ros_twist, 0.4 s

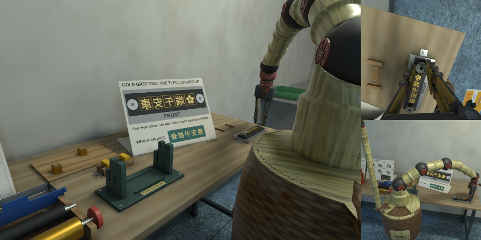R 294 -748 866, 1 0 -100, -100 -7 -1, 27. Base. Camera 95 528 1229, 44 -85 -30, -88 -48 6

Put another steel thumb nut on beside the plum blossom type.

twist: {linear: {x: 0.000, y: 0.006, z: 0.001}, angular: {x: 0.00, y: 0.00, z: 0.00}}
gripper: {position: 0.014}
cmd_vel: {linear: {x: 0.000, y: 0.000}, angular: {z: 0.000}}
